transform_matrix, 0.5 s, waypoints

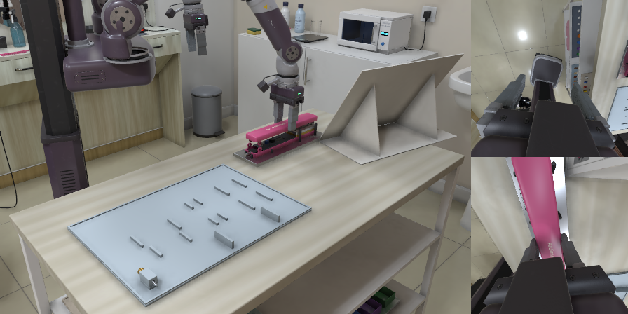R 501 -274 76, 0 0 -100, 38 -92 0, 45. L 333 107 236, 5 -7 -100, 8 -99 7, 94. Base. Camera -70 -1414 572, 30 85 -43, 94 -34 0
right matrix: 0.924 0.383 -0.003 0.501 0.383 -0.924 0.001 -0.274 -0.002 -0.002 -1.000 0.076; gripper: 0.045
left matrix: 0.996 0.082 0.047 0.333 0.085 -0.994 -0.070 0.107 0.041 0.074 -0.996 0.236; gripper: 0.094
base: 0.000 0.000 0.000

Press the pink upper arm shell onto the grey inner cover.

right matrix: 0.924 0.383 -0.003 0.500 0.383 -0.924 0.001 -0.275 -0.003 -0.002 -1.000 0.068; gripper: 0.035
